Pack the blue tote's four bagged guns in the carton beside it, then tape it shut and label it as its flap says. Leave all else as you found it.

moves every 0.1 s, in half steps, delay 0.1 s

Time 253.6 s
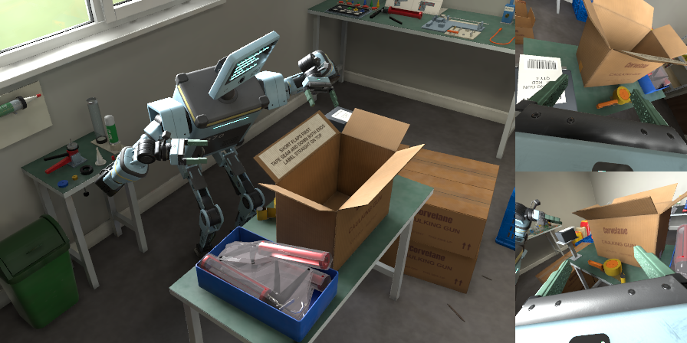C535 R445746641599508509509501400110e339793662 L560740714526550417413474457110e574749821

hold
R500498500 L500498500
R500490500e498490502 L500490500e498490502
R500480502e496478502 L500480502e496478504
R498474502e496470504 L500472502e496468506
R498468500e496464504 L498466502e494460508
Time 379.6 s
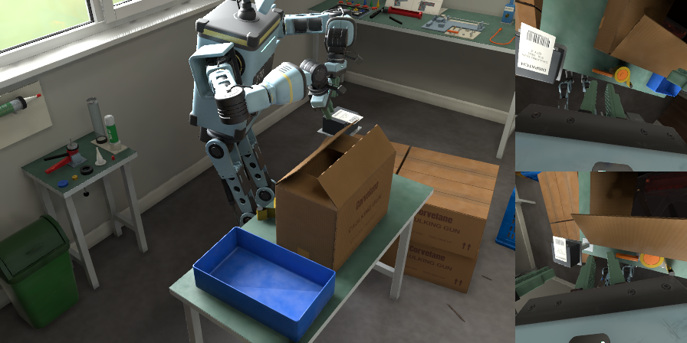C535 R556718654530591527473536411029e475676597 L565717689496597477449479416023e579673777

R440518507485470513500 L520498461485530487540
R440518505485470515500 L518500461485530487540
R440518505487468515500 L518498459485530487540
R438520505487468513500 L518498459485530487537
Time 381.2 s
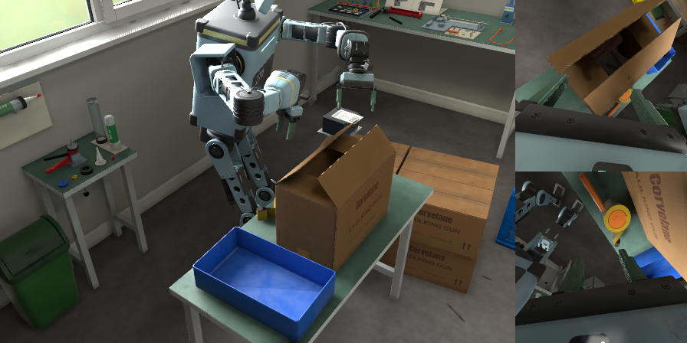C535 R516744663481598489556502417061e487679600 L580715654492580440401490500110e575683763

R532584541490478508500e599544554 L518496461485530487500
R540584542492480506500e589546558 L516496465485528489500
R544584542492482506500 L509500478492516492500
R546580542492482506500
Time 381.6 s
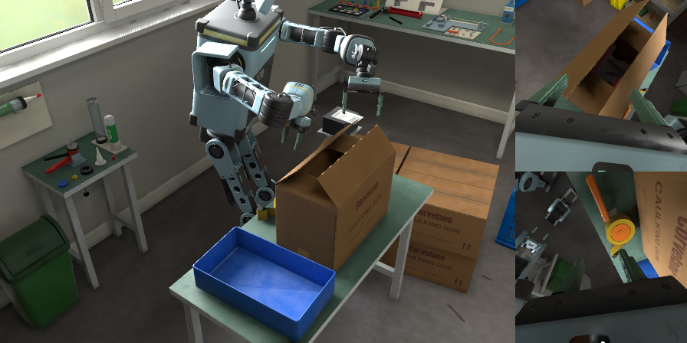C535 R523762672477595478569500427061e508688611 L584715646485574435402499522110e571686755

R544582540492482506500
R544582540492482506500 L500502502500500500500
R544582540492482506500
R542576538494484506500 L500500500
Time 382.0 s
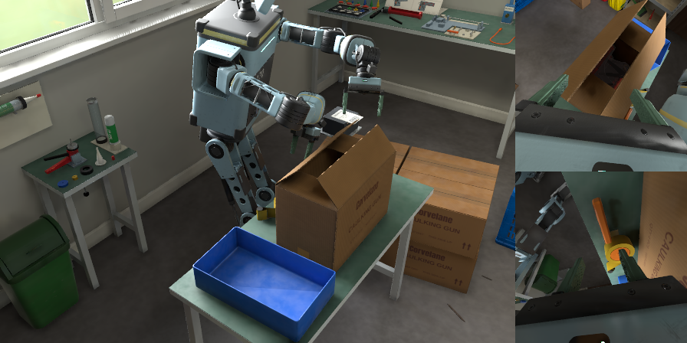C535 R533780681475592469578500437061e522699627 L584714646485574435403500522110e570686754

R527548525496490502500
hold
hold
hold
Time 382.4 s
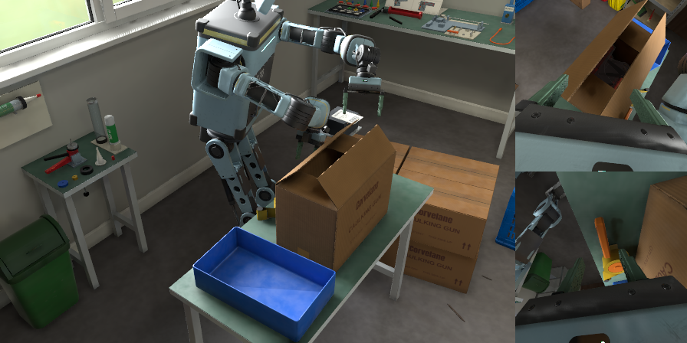C535 R537789685475590465582500442061e528706637 L584714646485574435403500522110e570686754

hold
hold
hold
R500498500 L502498500
hold
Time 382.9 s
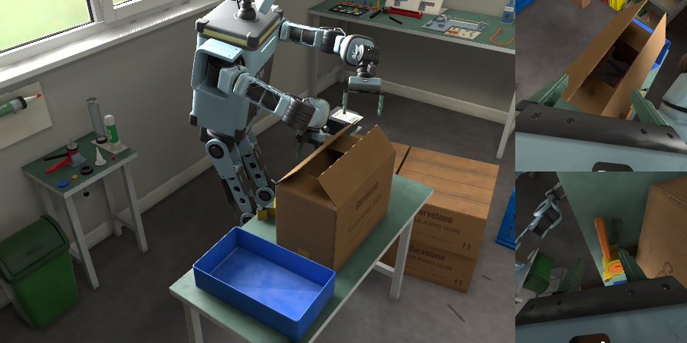C535 R537789685476591466581500442061e528706637 L584714646485574435403500522110e570686754

hold
hold
R485532475
R470566451
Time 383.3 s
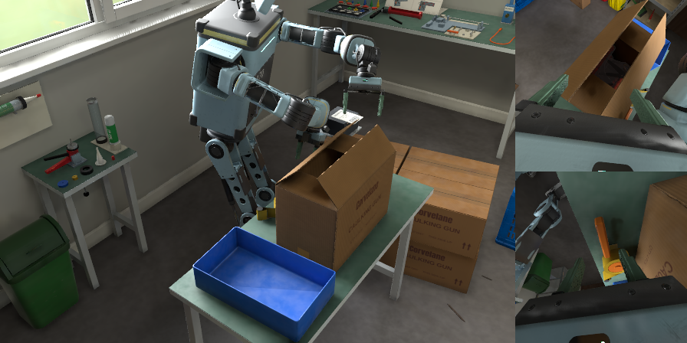C535 R537789684476591466581500442061e528706637 L584714646485574435403500522110e570686754

R461580440
R463578442
R466572450e471526477 L500500500
R472566457e477524485
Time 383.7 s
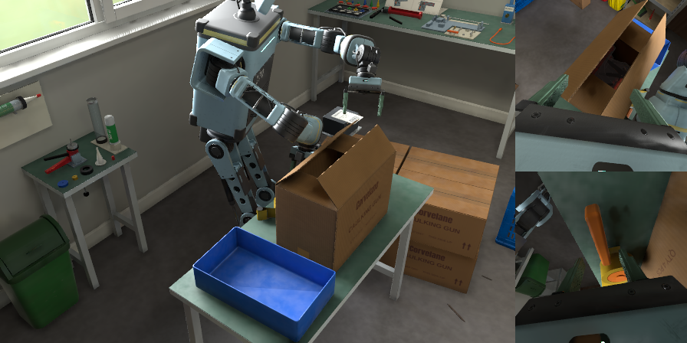C535 R529806672475591466581500442061e521713630 L584714646485574435403500522110e570686754

R478560467e480524493
R485550477
R491528488
hold
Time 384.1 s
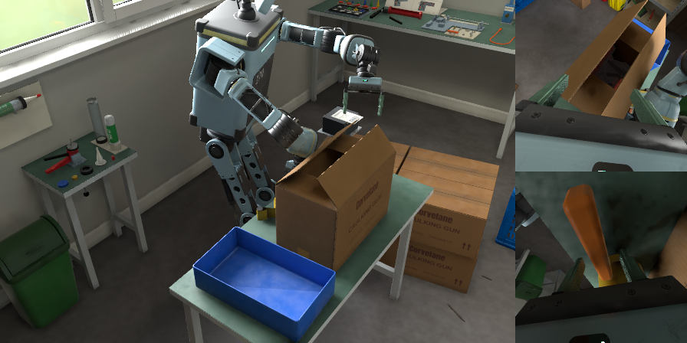C535 R525818666476591466581500442061e516718629 L584714646485574435403500522110e570686754

R502500500
R502500500500500500460
R500500500500500500460
R500500500500500500460
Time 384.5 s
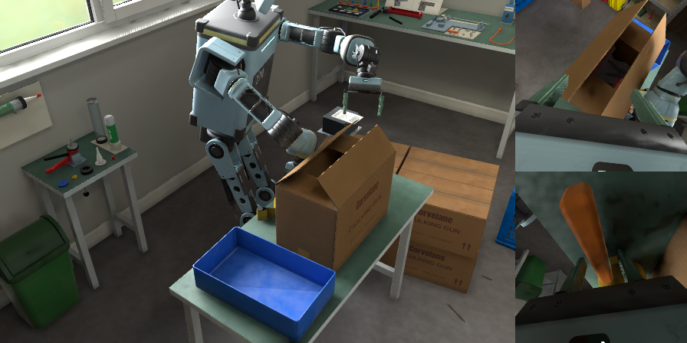C535 R525818666476591466581500442047e516718629 L584714646485574435403500522110e570686754

R500500500500500500460
hold
hold
R498500502500502500500
hold
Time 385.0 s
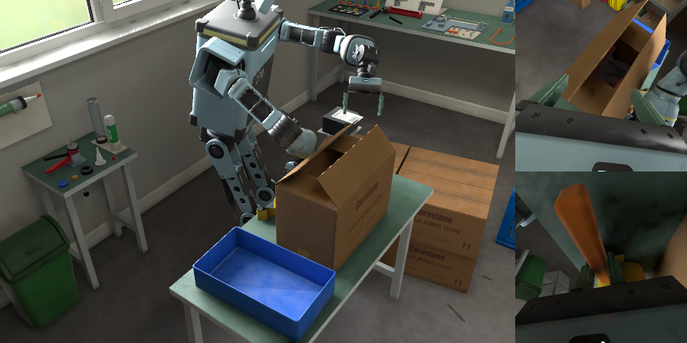C535 R525818665476591466582500442022e516718629 L584714646485574435403500522110e570686754

hold
R500500500
hold
R500492500
R500456500
R500414498
